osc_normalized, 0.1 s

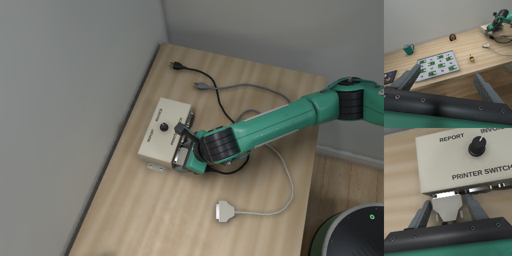R 541 -706 28, 35 -40 -85, -76 -66 0, 70. L 515 71 339, 52 -76 -39, -85 -40 -35, 110. Camera 642 -414 875, -18 -39 -90, -85 52 -5

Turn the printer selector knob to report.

[-0.008, 0.009, 0.034, 0.000, 0.000, 0.000, -0.27, 0.000, 0.000, 0.000, 0.000, 0.000, 0.000, -1.00]
